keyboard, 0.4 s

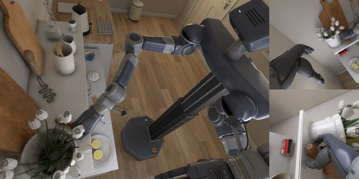R -76 686 204, -51 86 3, -29 -14 -95, 64, tips 15 8 124, 23 87 126, 6 86 125, -10 40 66, -22 39 60. L 224 425 16, -25 97 -6, 94 26 22, 96, tips 15 12 123, 21 -106 124, 4 -106 125, -13 -107 122, -28 -104 102. Camera 1930, 21 82 53, 97 -25 0

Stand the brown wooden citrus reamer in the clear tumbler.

R> a2 f3 w1
